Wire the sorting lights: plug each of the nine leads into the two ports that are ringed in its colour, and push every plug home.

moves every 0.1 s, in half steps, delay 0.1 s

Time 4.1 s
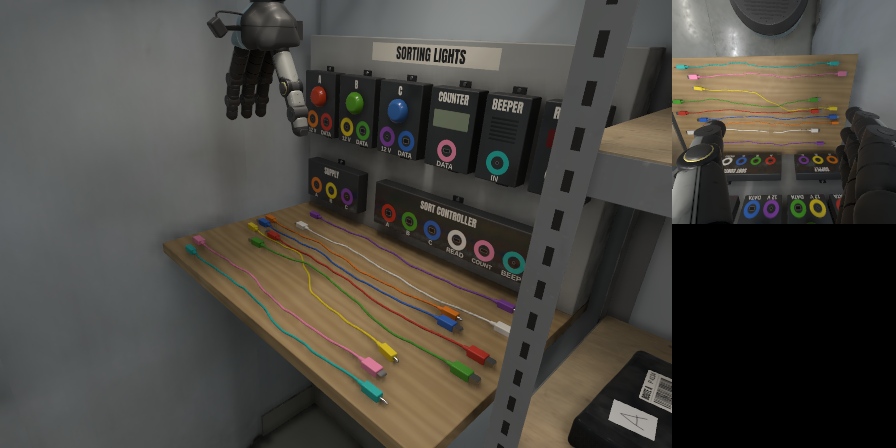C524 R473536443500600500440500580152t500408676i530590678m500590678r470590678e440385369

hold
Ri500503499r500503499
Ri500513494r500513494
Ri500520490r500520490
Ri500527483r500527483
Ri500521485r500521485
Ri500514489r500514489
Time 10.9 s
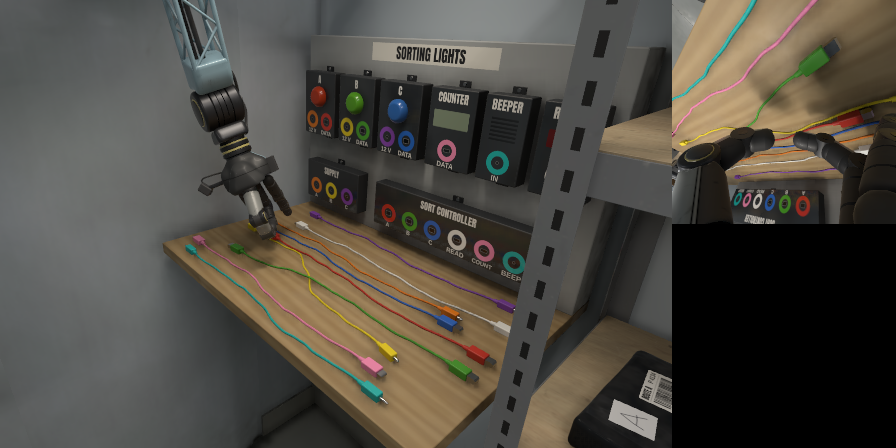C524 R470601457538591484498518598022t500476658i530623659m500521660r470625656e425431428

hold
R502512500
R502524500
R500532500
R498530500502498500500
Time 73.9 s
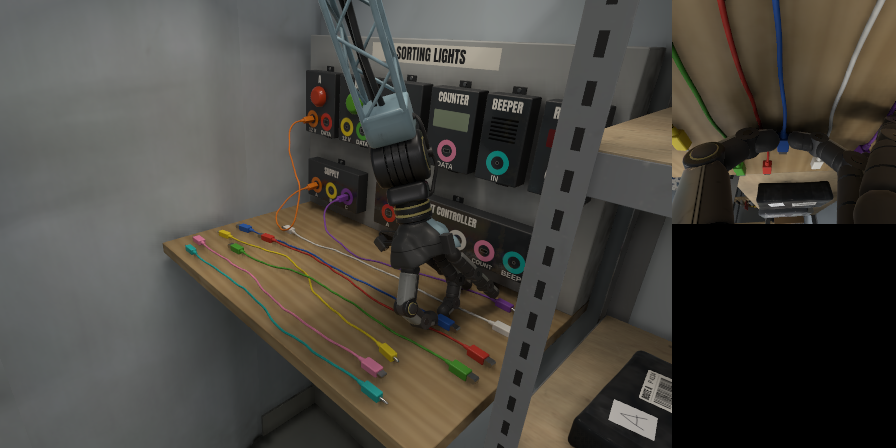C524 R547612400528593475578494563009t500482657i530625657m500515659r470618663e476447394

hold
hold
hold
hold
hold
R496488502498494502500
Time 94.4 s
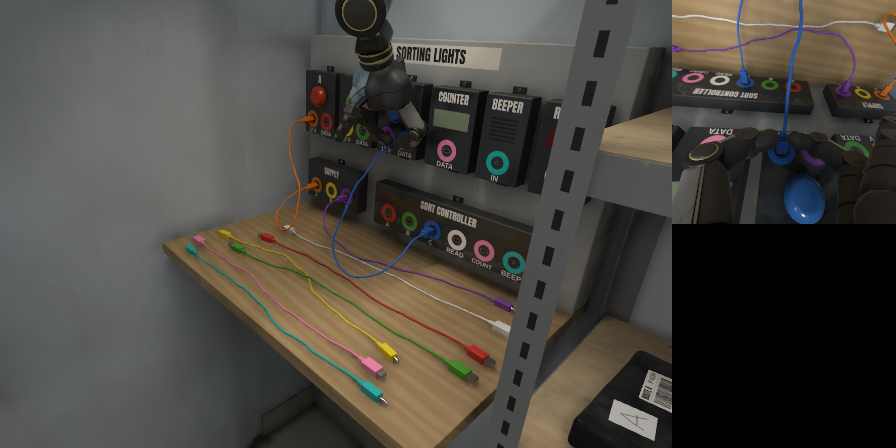C524 R532553463529589535428496570010t500481658i530622660m500514660r470626656e432412412

R489500493t500493500i500501499m500507500
R485498488t500496500m500506500r500499501
R487498487t500498500i500502498m500503500
R491500491i500502498
Rt500501500
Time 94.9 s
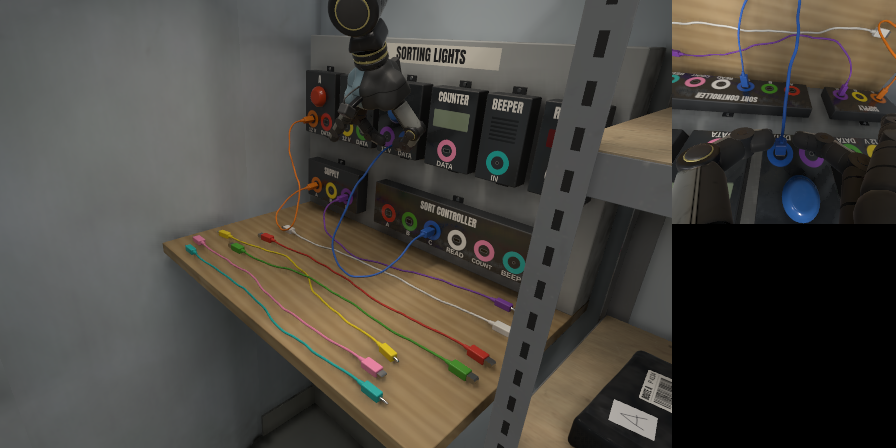C524 R529553461529589535428496570021t500476658i530623658m500521660r470625656e431410411

hold
hold
Rt500504500m500496499
Rt500505500m500495499
Rm500495500
Rt500504500m500495500
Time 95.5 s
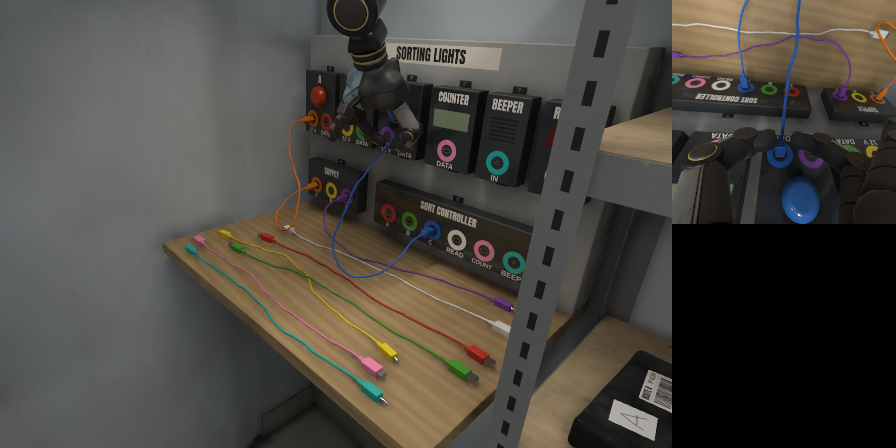C524 R529553461529589535428496570013t500480658i530624657m500517660r470625656e431409410

Rt500503500m500496500
R502498500t500503500m500497500
R506500505t500500499m500498499r500499501
R507500507t500505497i500496504m500490495r500496504
R509500509t500502500i500501500m500499500r500500501
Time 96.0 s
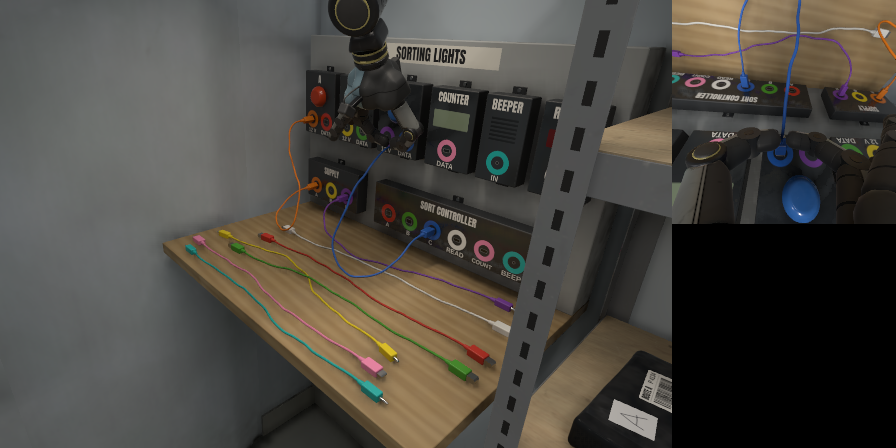C524 R530553462529589535428496570005t500484657i530624657m500512659r470624657e431410411

R511500509t500503499i500498501m500496498r500498502
R511500509t500500502i500502498m500505503r500501499
R511502511i500503497r500502498
R515500515i500505496m500504503
R518500518i500505496m500501501
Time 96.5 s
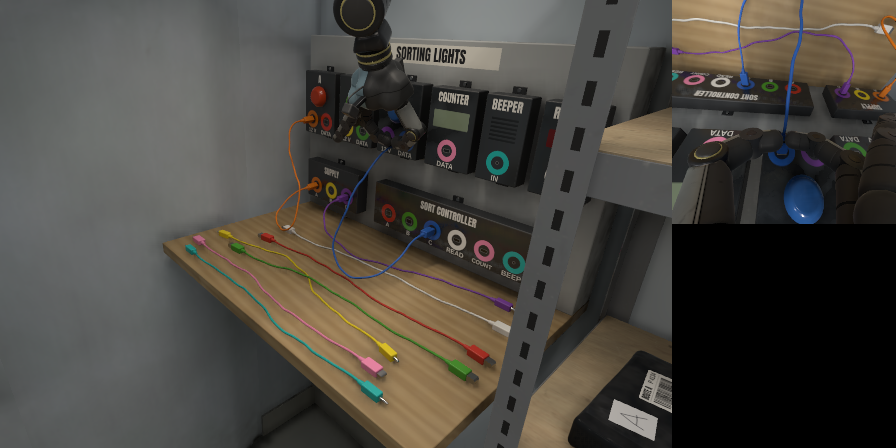C524 R531553463529589534429496570002t500487656i530622660m500512660r470622660e432412412

Rt500498503i500502498
Rt500498504
R509502513t500497505i500501499
Rt500496505
Rt500496506
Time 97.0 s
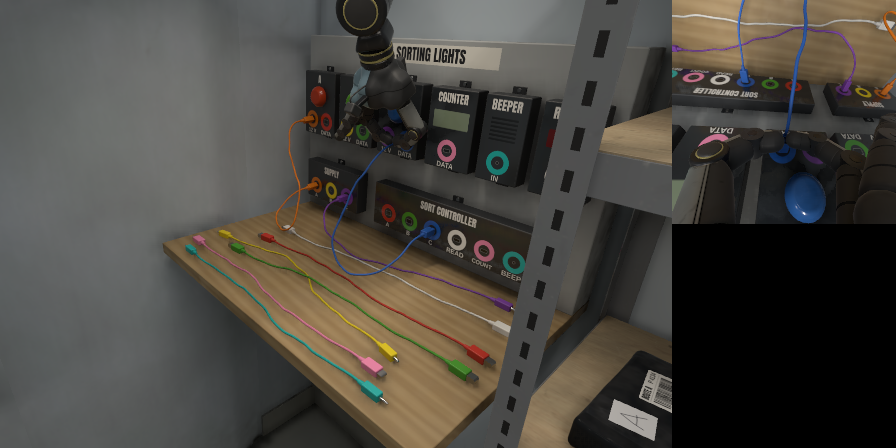C524 R532552464529589535429496570001t500488655i530623659m500513661r470623659e432412413

Rt500495506m500499499
R509502511t500491506m500502499
R506502505t500486506m500507499
R502500500t500481507m500510500
Rt500481506m500507500
R500498496t500483504
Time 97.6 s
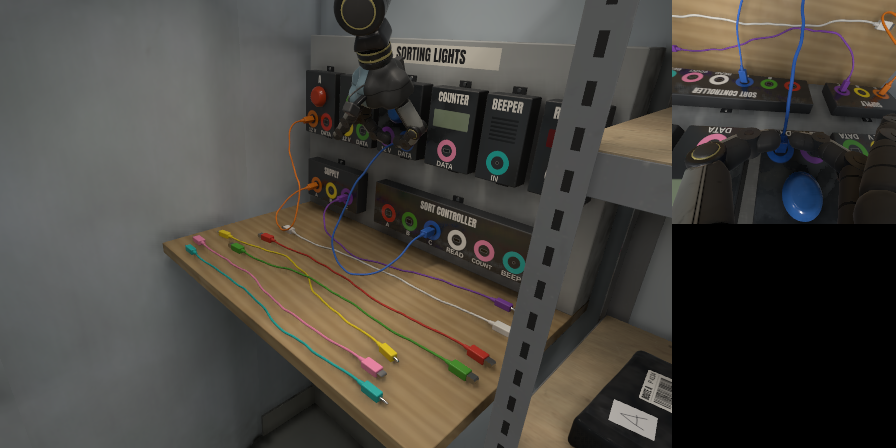C524 R532552464529589535429496570013t500481658i530623658m500518660r470623659e431412412

R482494480t500499498m500501500
R461488462500504500500t500506496
R444484438498512500500
R431488421498520500500t500505498
R432496411498528498500
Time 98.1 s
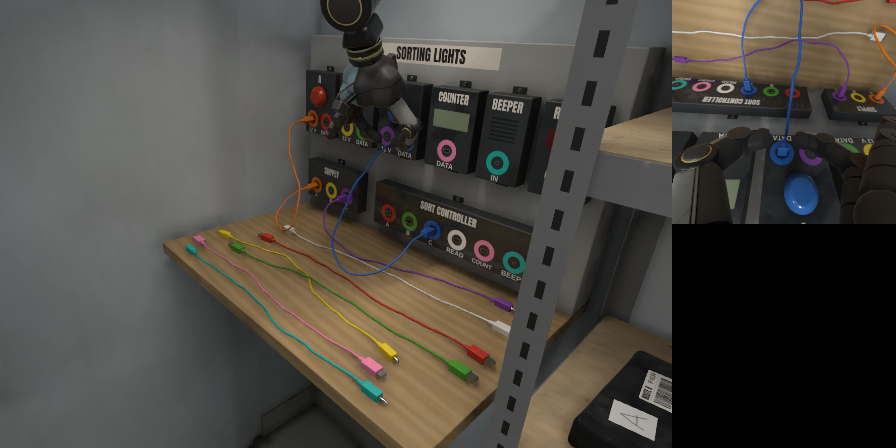C524 R526550457530589534431496572025t500473659i530623658m500522660r470623659e429405408

R443508404496534498500
R457520403496538500500
R469528405496540502500e477494506
R479534406494540501500e473510526
R487538404492540501500
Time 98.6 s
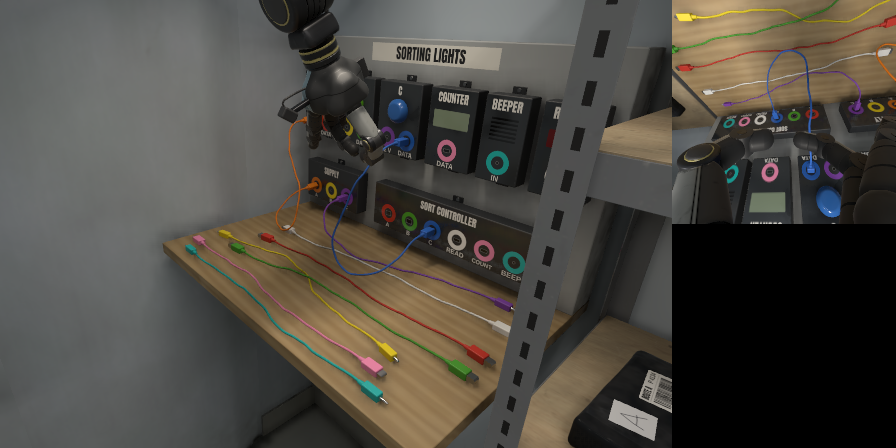C524 R513552433540589522455498589023t500476658i530623658m500522660r470623659e422395402

R494538401492540501500
R498536397494540501500
R500536398494540503500
R502538398492540503500
R510538396494540503500
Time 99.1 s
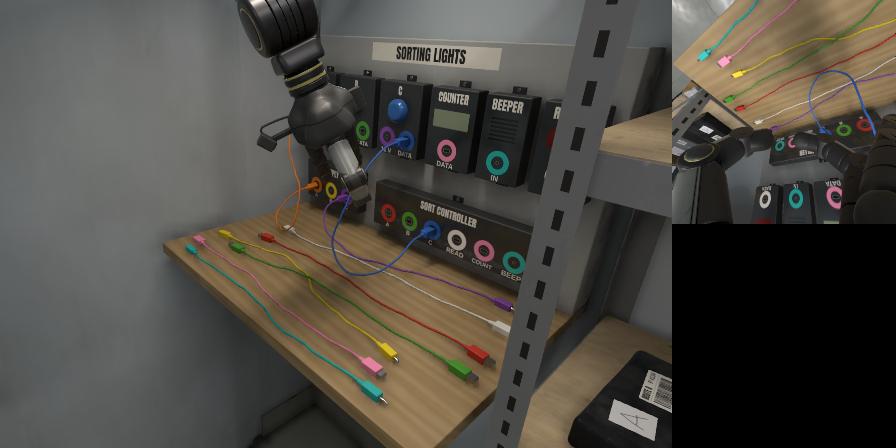C524 R511561408542590503489502599023t500476658i530623658m500522660r470623659e421400407

R510540394494538503500
R512540399493538505500
R518540401493540505500
R526544402495540506500
R527548406495540506500
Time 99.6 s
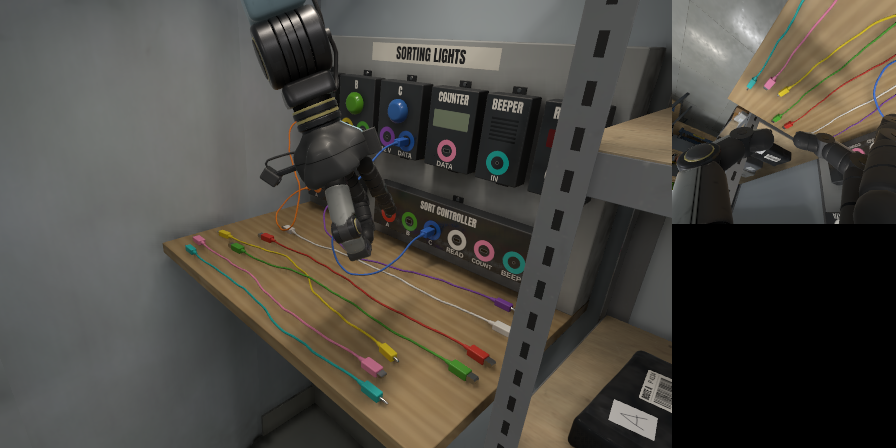C524 R514571382537592484523508597023t500476658i530624658m500522660r470623659e438404401

R532550417495538506500
R538554421496538504500
R541558426496538504500e594550439
R540564436496540504500
R541566446496540504500
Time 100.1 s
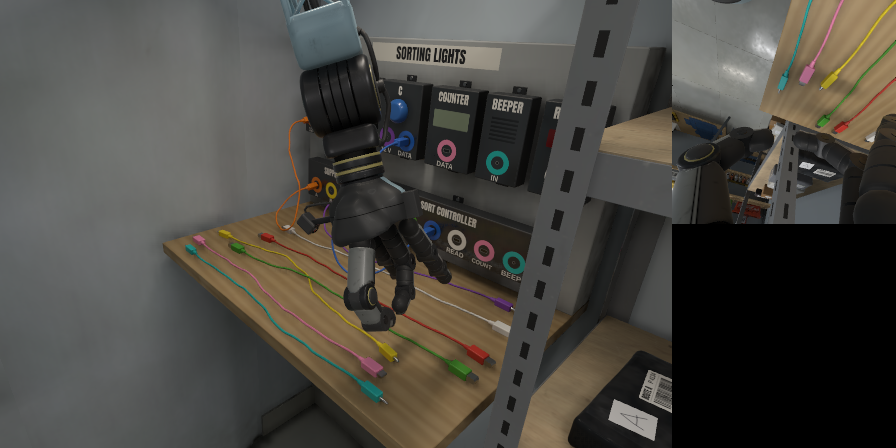C524 R521585360525592469554513583023t500476658i530623658m500522660r470623659e462414387

R537568455496536504500
R525556474498524502500
R513540487500512502500
R504518496500504500500
hold
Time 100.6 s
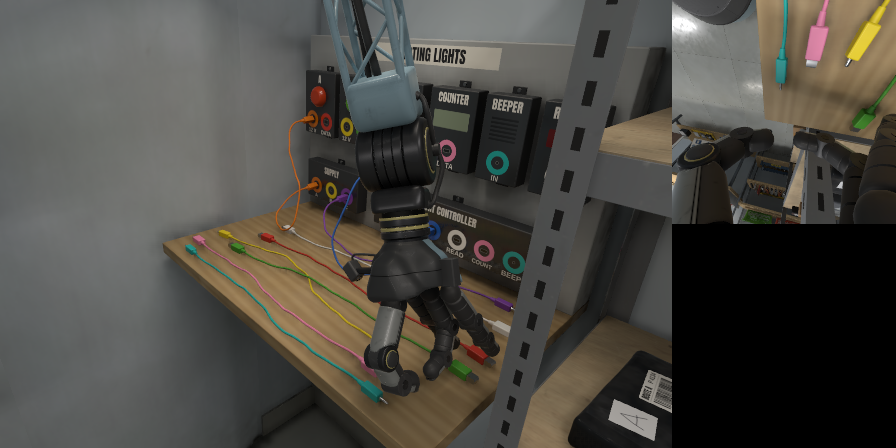C524 R529600350513591461573518566023t500476658i530624658m500522660r470623659e478429377

hold
hold
hold
R497512510
R494524518
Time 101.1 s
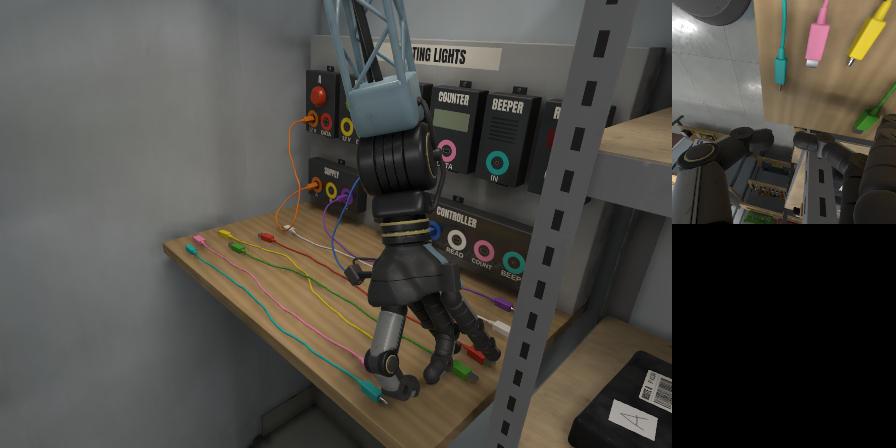C524 R529601350513591461574518565023t500476658i530624658m500522660r470623659e478429377

R495530514
R496528504502502500500
R491518493
R483506486500500500500i500501499
R472504475i500498501
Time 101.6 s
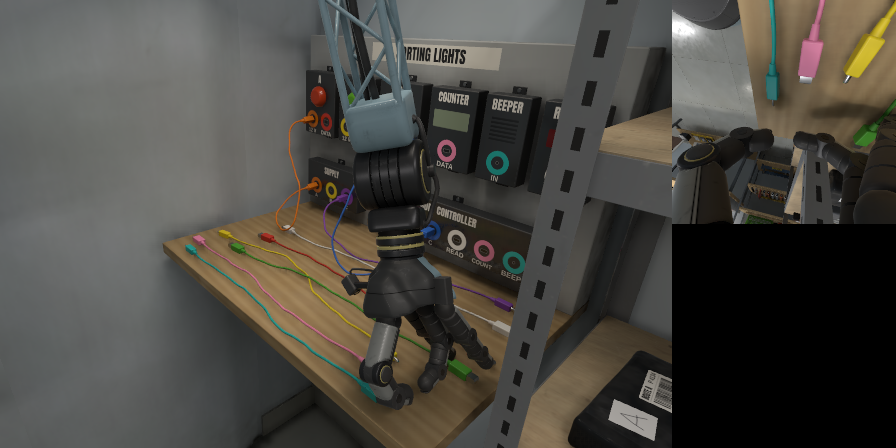C524 R528606351513592462574516565023t500476658i530625657m500522660r470623659e479434380

R465502468i500498501
R465502466i500497502
R472498473i500497503
R485488487i500497502
R496472496i500498501
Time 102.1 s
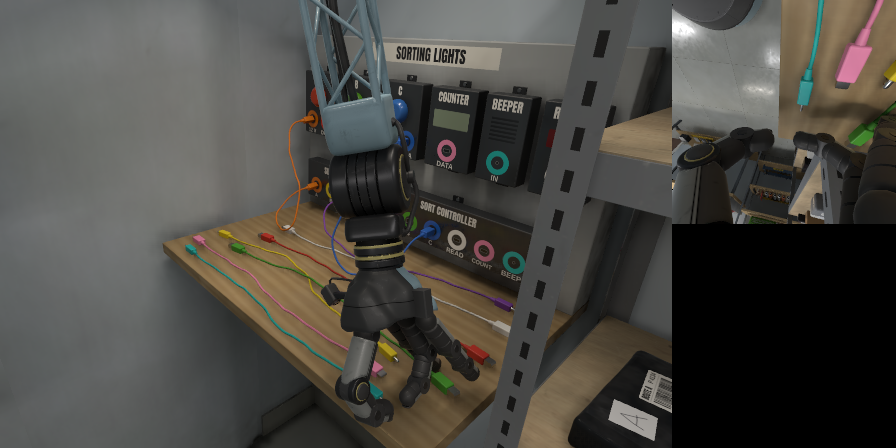C524 R521606346514592463574515565022t500476658i530623658m500522660r470623659e476433384

R504460500
R504458500i500509492
R502472500i500510491
Ri500508493
Ri500503497
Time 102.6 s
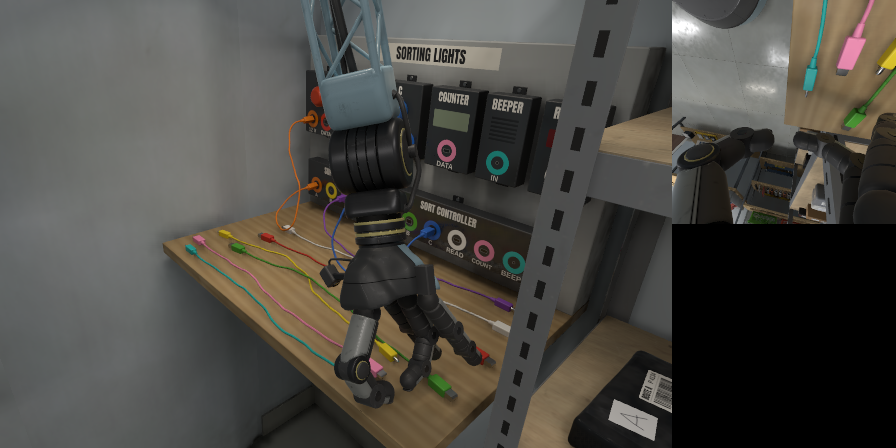C524 R520598345513591462574517565022t500476658i530622659m500522660r470623659e474426381

hold
hold
R512486505
R529474511e508480463
R557478514502500500500e521488446
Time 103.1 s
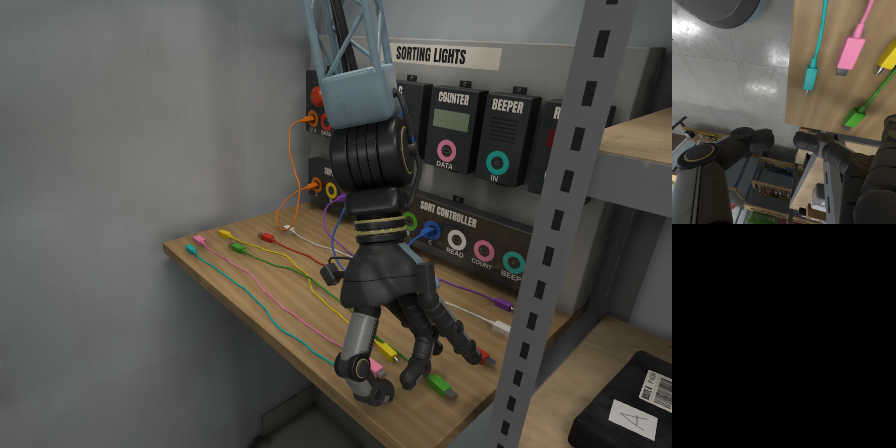C524 R521598345513591461574517565022t500476658i530625656m500522660r470623659e474425380

R579494512
R593510511i500499501
R587520511
R562526506
R532528503
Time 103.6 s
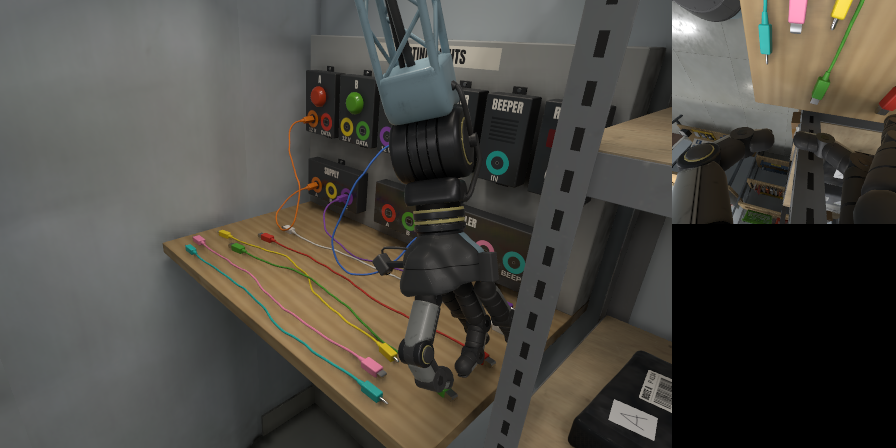C524 R540597348512592462574517565022t500476658i530625657m500522660r470623659e482429368

R512520503
hold
hold
hold
hold
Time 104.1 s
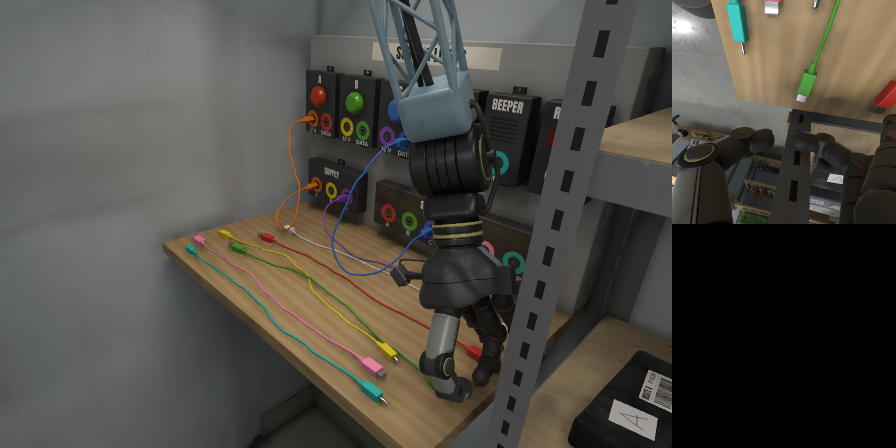C524 R544601349512592462574517565022t500476658i530624657m500522660r470623659e485433368

R504512500498500500500
R508524501
R506532501498500500500
R500528500
R492516495
